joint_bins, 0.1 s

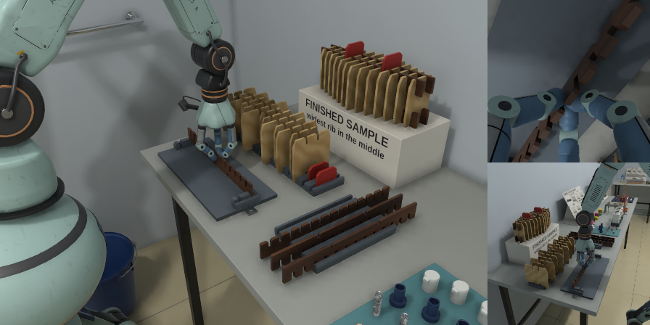R joints 4 29 119 7 24 3, 399 -20 52, -1 4 -100, 97 -22 -2, 0, tips 0 -11 145, 4 4 145, -6 4 144. Torso joints 267. Base. Camera -194 -730 579, 59 62 -52, 70 -71 -5

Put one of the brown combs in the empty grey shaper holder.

127 129 128 124 126 133 45 128 128 128 128 128 128 128 128 128 128 128 128 128
